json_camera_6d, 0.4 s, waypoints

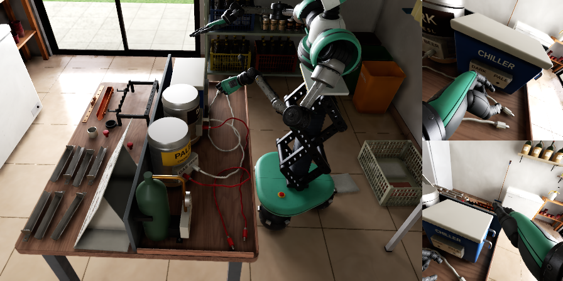R -6 -512 1723, -21 94 28, -97 -17 -15, 28, tips 56 104 74, 26 141 100, 4 153 102, -18 145 98, -40 122 85. L 57 -295 1736, -29 -5 95, 86 -44 24, 18, tips 16 -23 124, 15 -70 125, 7 -43 74, -10 -40 66, -21 -39 60. Base. Camera 1080, 0 -73 -68
{"right": {"position": [-0.006, -0.512, 1.723], "rotation": [0.094, 0.307, -0.947, -0.973, -0.174, -0.153], "gripper": 0.028, "thumb": [0.056, 0.104, 0.074], "index": [0.026, 0.141, 0.100], "middle": [0.004, 0.153, 0.102], "ring": [-0.018, 0.145, 0.098], "little": [-0.040, 0.122, 0.085]}, "left": {"position": [0.057, -0.295, 1.736], "rotation": [-0.412, -0.895, -0.170, 0.863, -0.443, 0.244], "gripper": 0.018, "thumb": [0.016, -0.023, 0.124], "index": [0.015, -0.070, 0.125], "middle": [0.007, -0.043, 0.074], "ring": [-0.010, -0.040, 0.066], "little": [-0.021, -0.039, 0.060]}, "base": [0.000, 0.000, 0.000]}

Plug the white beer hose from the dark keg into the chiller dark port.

{"right": {"position": [-0.006, -0.512, 1.723], "rotation": [0.094, 0.307, -0.947, -0.973, -0.174, -0.153], "gripper": 0.028, "thumb": [0.055, 0.104, 0.075], "index": [0.027, 0.144, 0.097], "middle": [0.005, 0.153, 0.102], "ring": [-0.018, 0.144, 0.098], "little": [-0.040, 0.122, 0.086]}, "left": {"position": [0.050, -0.300, 1.767], "rotation": [-0.174, -0.982, -0.074, 0.970, -0.184, 0.158], "gripper": 0.005, "thumb": [0.016, -0.030, 0.123], "index": [0.016, -0.063, 0.124], "middle": [0.007, -0.043, 0.073], "ring": [-0.010, -0.040, 0.065], "little": [-0.021, -0.039, 0.058]}, "base": [0.000, 0.000, 0.000]}
